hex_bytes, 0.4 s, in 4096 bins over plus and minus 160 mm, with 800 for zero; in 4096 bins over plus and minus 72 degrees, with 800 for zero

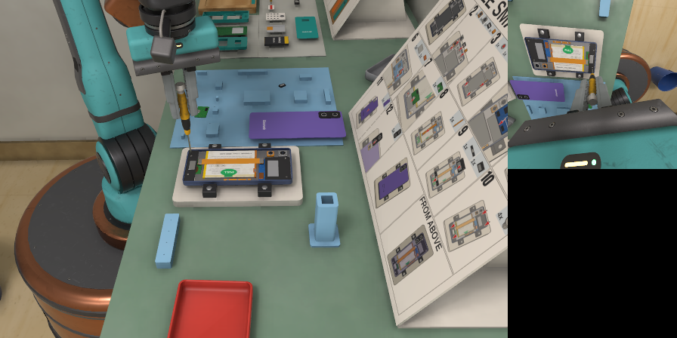R -114 385 577, 0 100 0, -96 0 -28, 15. Camera 1364, -2 66 75, 100 3 0

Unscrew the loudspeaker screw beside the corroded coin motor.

8077F77FC8007FCD18FFF
